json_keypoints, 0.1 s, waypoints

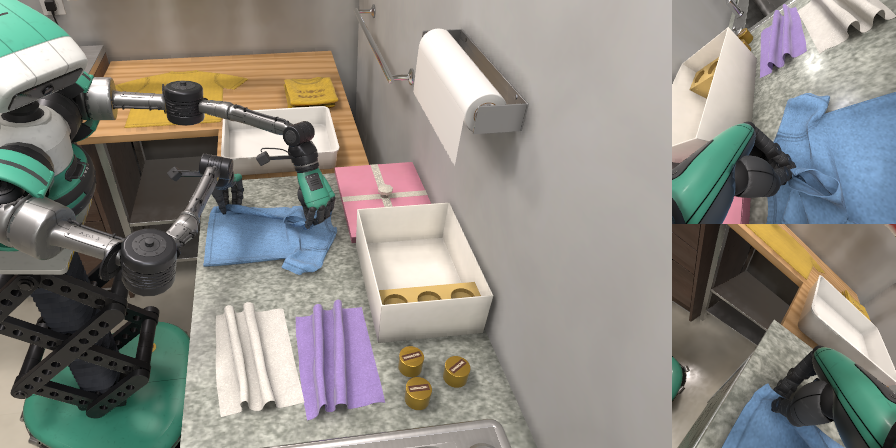R 412 86 18, 0 0 -100, 3 100 0, 0, tips 15 37 125, 21 52 126, 8 53 126, -13 47 121, -28 49 110. L 630 -37 46, -7 16 -99, -37 91 17, 0, tips 14 -48 123, 22 -54 127, 4 -45 124, -12 -47 122, -27 -49 109. Base. Camera 552 -1064 890, 11 76 -64, 99 -14 0
{"right": {"points": [411.9, 86.6, 138.2, 411.5, 76.0, 18.2, 412.2, 96.3, 18.2], "thumb": [15.0, 37.3, 125.5], "index": [21.1, 51.9, 126.1], "middle": [7.5, 53.3, 126.4], "ring": [-12.7, 47.1, 121.5], "little": [-28.0, 48.8, 109.6]}, "left": {"points": [638.4, -56.4, 163.8, 626.4, -28.3, 47.3, 633.9, -46.5, 43.9], "thumb": [13.9, -48.3, 122.8], "index": [22.1, -53.9, 126.7], "middle": [4.0, -44.9, 124.3], "ring": [-12.4, -46.8, 121.9], "little": [-27.5, -49.2, 109.5]}, "base": [0.0, 0.0, 0.000]}

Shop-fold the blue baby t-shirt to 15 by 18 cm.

{"right": {"points": [411.5, 82.4, 142.0, 411.5, 74.4, 21.8, 412.1, 94.4, 22.2], "thumb": [22.1, 85.2, 96.6], "index": [18.4, 24.3, 112.0], "middle": [4.9, 38.1, 118.1], "ring": [-12.6, 48.1, 121.6], "little": [-27.8, 49.2, 109.5]}, "left": {"points": [638.7, -55.5, 162.7, 626.5, -28.3, 46.0, 634.1, -46.6, 42.7], "thumb": [21.8, -86.6, 96.4], "index": [18.5, -25.0, 112.1], "middle": [5.4, -34.4, 117.9], "ring": [-12.4, -47.5, 121.8], "little": [-27.7, -50.1, 109.4]}, "base": [0.2, -0.2, 0.000]}
